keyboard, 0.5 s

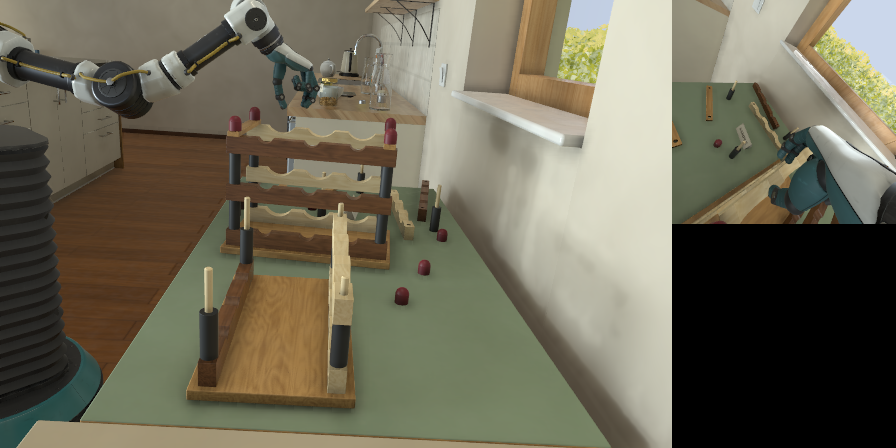R -88 141 1290, 7 100 3, 89 -8 46, 39, tips 15 20 124, 24 74 126, 6 74 125, -10 40 66, -21 39 59. Base. Camera 455, 2 32 95, 100 -7 0

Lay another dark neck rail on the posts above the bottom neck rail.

> d16 f3 w41 i1 q2 l3 x1
